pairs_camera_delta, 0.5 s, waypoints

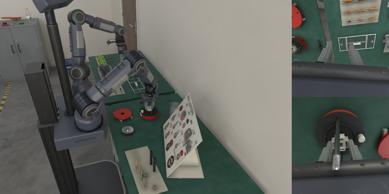R 24 72 1610, -4 77 64, -95 18 -27, 37. L -183 -282 1719, 1 85 53, -12 -53 84, 40. Base. Camera 983, -1 -85 -53

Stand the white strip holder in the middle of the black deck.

R: position x=+0 y=+5 z=+4 grip=-5 | L: position x=+0 y=+0 z=+0 rotation rx=+0.1 ry=+0.0 rz=+0.0
